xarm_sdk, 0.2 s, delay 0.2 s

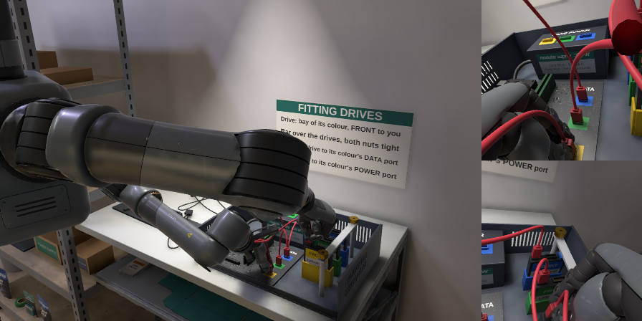R 608 -171 136, 5 30 -95, 95 -30 -4, 0, tips 14 41 122, 24 55 126, 6 46 121, -13 42 57. L 526 -102 37, 31 -19 -93, -56 -83 -1, 0, tips 16 -40 122, 24 -56 126, 6 -42 120, -14 -42 56. Base. Camera 9 -790 636, 51 79 -34, 83 -55 -3
right.set_servo_cartesian([607.9, -171.0, 135.6, -177.5, -17.6, 71.7])
right.set_gripper_position(0)
right.move_thumb(14.2, 40.6, 122.2)
right.move_index(24.2, 55.1, 126.2)
right.move_middle(5.6, 46.2, 120.7)
right.move_ring(-13.5, 42.2, 56.9)
left.set_servo_cartesian([526.2, -102.1, 36.5, -179.3, -21.2, -34.4])
left.set_gripper_position(0)
left.move_thumb(15.7, -40.1, 122.4)
left.move_index(24.2, -55.6, 126.4)
left.move_middle(5.6, -42.4, 120.4)
left.move_ring(-13.5, -42.4, 56.3)
base.move(0.0, 0.0, 0.0)

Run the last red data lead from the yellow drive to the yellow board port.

right.set_servo_cartesian([606.6, -167.9, 133.4, -177.5, -17.4, 71.7])
right.move_thumb(22.7, 79.8, 98.4)
right.move_index(22.2, 25.2, 111.2)
right.move_middle(5.6, 34.2, 112.7)
right.move_ring(-13.3, 41.8, 57.1)
left.set_servo_cartesian([527.3, -102.0, 35.3, -179.3, -21.2, -34.4])
left.move_thumb(22.9, -79.0, 99.5)
left.move_index(21.2, -24.8, 111.4)
left.move_middle(5.6, -30.7, 111.8)
left.move_ring(-13.4, -42.3, 56.6)
